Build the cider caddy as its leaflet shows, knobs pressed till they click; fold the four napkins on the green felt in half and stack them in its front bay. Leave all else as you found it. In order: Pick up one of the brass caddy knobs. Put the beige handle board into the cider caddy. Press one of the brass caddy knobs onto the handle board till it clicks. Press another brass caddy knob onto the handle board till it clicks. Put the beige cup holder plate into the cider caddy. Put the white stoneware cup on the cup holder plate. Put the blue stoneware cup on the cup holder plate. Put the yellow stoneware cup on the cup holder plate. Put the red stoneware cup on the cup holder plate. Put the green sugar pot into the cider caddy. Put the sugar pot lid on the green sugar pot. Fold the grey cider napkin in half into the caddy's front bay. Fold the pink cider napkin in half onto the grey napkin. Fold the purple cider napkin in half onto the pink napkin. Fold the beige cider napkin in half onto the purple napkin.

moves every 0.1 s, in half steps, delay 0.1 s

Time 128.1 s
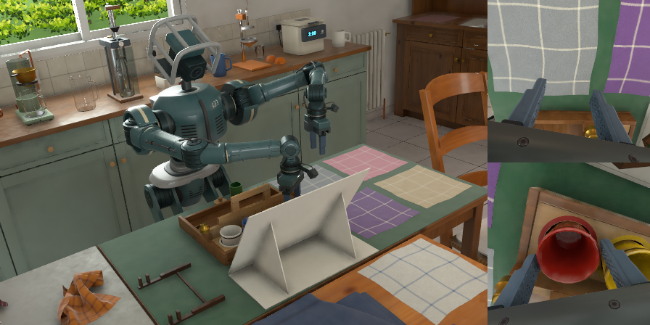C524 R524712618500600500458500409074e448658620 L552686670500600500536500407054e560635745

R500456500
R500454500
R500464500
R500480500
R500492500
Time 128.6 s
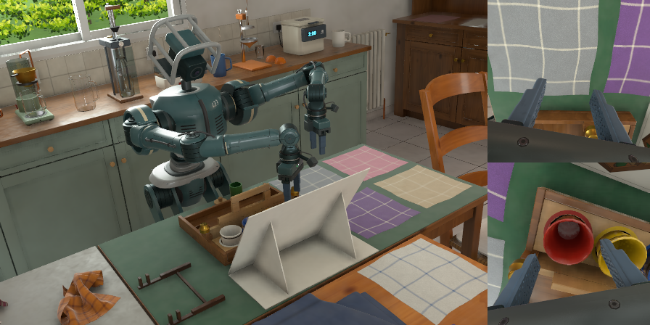C524 R524702618500600500458500409074e449653620 L552686670500600500536500407054e560635745

hold
hold
hold
R496488500
R491474500
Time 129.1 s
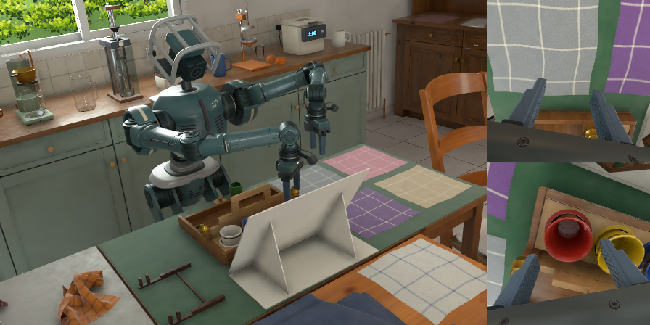C524 R524701618500600500458500409074e449652620 L552686670500600500536500407054e560635745

R483454498
R474440498500500500497
R461442502
R449456507
R435476512
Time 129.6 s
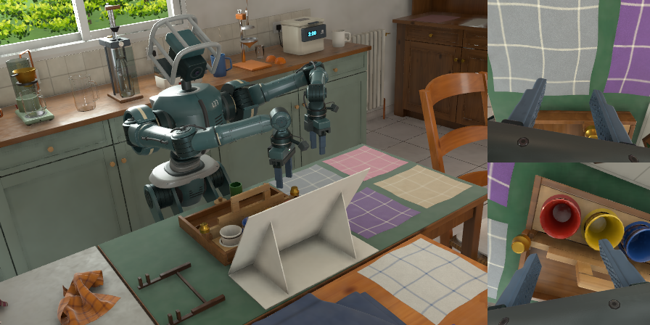C524 R515687618501600499458500409071e441646613 L552686670500600500536500407054e560635745

R424494517
R418502518e429496454
R416504519e426486460
R417504520502498501500
R423506519502494501500
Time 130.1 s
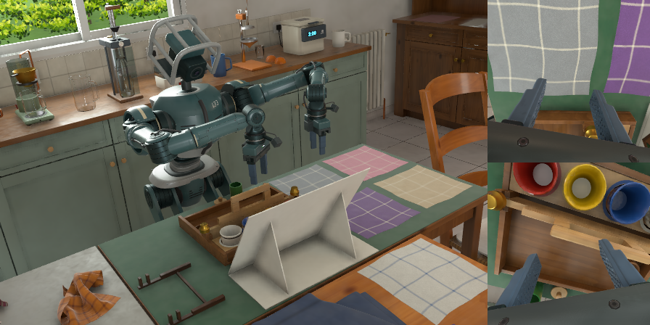C524 R493686623501600499458500409071e422645601 L552686670500600500536500407054e560635745

R434510515501488503500
R445512514501480503500
R453512512502472501500
R456514511502468501500
R459514510500468500500
